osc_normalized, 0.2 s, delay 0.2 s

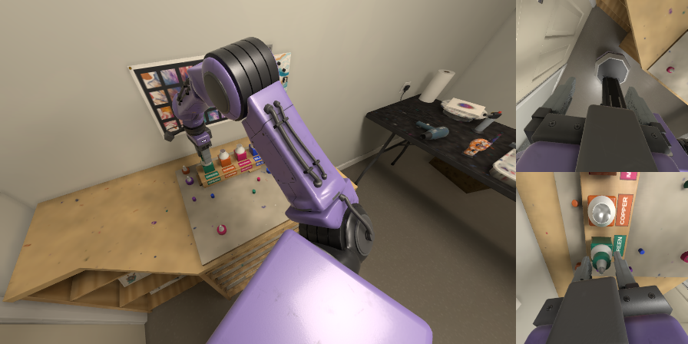R 573 -323 1008, 0 0 -100, -98 20 0, 43. L 360 201 1229, 0 0 -100, 0 -100 0, 94. Base. Head -52 48. Camera 99 -61 1479, 41 -52 -75, -79 -62 0

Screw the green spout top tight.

[0.000, 0.000, 0.000, -0.001, 0.000, 0.612, 0.09, 0.000, 0.000, 0.000, 0.000, 0.000, 0.000, -1.00, 0.000, 0.000, 0.000, 0.000, 0.000]
